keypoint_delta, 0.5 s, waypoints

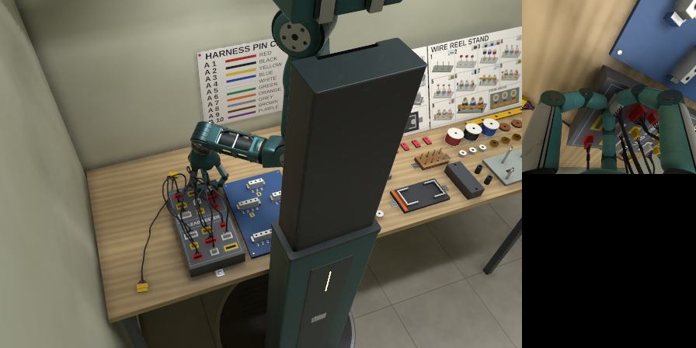R -148 1098 926, 5 98 -18, 33 -19 -93, 19, tips 0 -12 136, 17 10 139, -18 10 139. Base. Camera 1924, 1 75 67, 100 -2 0

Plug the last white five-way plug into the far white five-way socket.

R501510500505497486495503515t500500500i471484472m529484472 B500500500
